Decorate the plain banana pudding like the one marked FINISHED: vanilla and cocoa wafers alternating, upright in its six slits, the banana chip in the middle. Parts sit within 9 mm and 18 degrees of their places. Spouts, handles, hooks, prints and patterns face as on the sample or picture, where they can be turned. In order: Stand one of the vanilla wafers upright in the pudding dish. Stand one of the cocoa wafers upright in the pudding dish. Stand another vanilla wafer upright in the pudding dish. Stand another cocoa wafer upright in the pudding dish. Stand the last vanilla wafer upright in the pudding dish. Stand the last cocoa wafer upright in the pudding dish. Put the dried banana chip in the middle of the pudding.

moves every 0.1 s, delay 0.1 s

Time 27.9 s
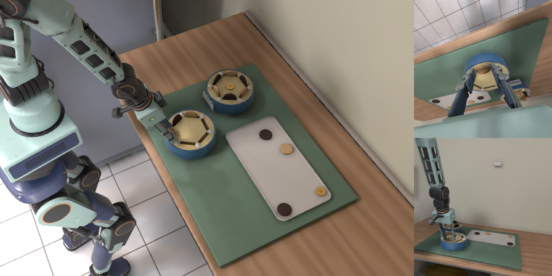C555 R479770448534593515459500591045e412629424

R520483483485478498500e496496505
R528486479482473497500e504500502
R534489475481471497500
R538493473481472497500e517508488
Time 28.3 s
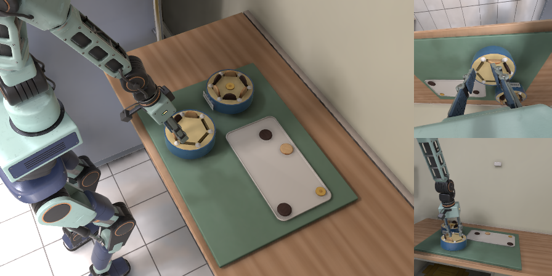C555 R487763442534594507435518574045e410628425

R542495471481473497500e520513479
R543498471481474497500e522517472
R544499471481475498500e524522467
R546501471481476498500e525526467
